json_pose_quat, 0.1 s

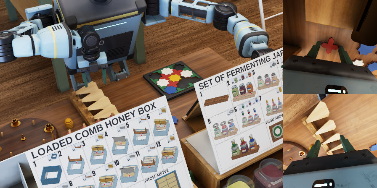R 354 -124 130, 0 -1 -100, 14 99 -1, 64. L 623 450 18, 0 -8 -100, -100 -8 0, 59. Base. Camera 1719 -412 1132, -74 26 -62, 37 93 -6
{"right": {"position": [0.354, -0.124, 0.130], "rotation": [0.002, -0.068, -0.998, 0.003], "gripper": 0.064}, "left": {"position": [0.623, 0.450, 0.018], "rotation": [0.028, 0.735, -0.676, 0.027], "gripper": 0.059}, "base": [0.000, 0.000, 0.000]}

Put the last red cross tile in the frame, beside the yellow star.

{"left": {"position": [0.620, 0.449, 0.039], "rotation": [0.027, 0.736, -0.676, 0.027], "gripper": 0.057}}
